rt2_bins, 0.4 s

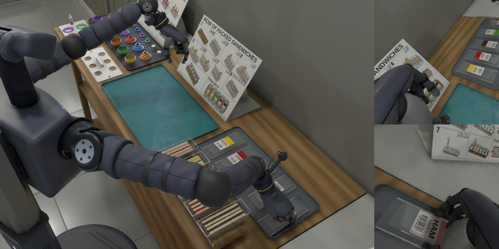R 395 -684 24, 25 -12 -96, -39 -92 2, 29, tips 15 17 124, 15 79 125, 6 44 68, -10 40 60, -21 40 54. L 605 -113 296, -21 -12 -97, -50 87 0, 19, tips 15 -23 124, 15 -71 125, 7 -43 74, -10 -40 66, -21 -39 60. Base. Camera -345 -781 1111, 59 39 -71, 55 -83 0

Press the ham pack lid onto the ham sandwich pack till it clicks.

0 128 128 148 128 128 129 216 128 128 128 128 128 128 128 128 125 128 129 126 128 129 126 128 128 128 128 128 128 204 128 128 128 128 128 128 128 128 128 128 128 128 128 128 128 128 128 128
